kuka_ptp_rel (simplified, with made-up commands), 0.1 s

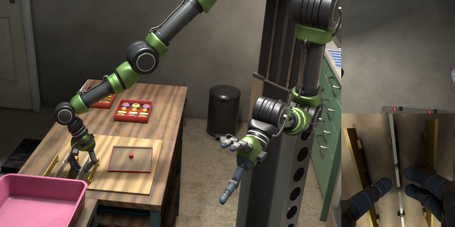R joints 17 38 25 14 -95 22, 571 -352 41, 7 -6 -100, 74 -67 9, 14, tips 0 -16 145, 12 15 147, -12 15 146. L joints 20 -15 135 0 -69 0, 531 383 422, 94 34 0, 0 0 -100, 126, tips 0 75 145, 12 -74 147, -12 -74 147. Torso joints 768. Base. Camera 1175 1027 1023, -53 -72 -45, -81 58 3

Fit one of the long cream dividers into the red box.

R: PTP_REL {A1 0.00, A2 -0.03, A3 0.07, A4 0.00, A5 -0.03, A6 0.01}
R: GRIP(9.2)
R: SET_thumb({thumb_x 0.0, thumb_y 4.4, thumb_z 0.1})
R: SET_index({index_x 0.0, index_y -4.0, index_z 0.4})
R: SET_middle({middle_x 0.0, middle_y -3.8, middle_z 0.4})
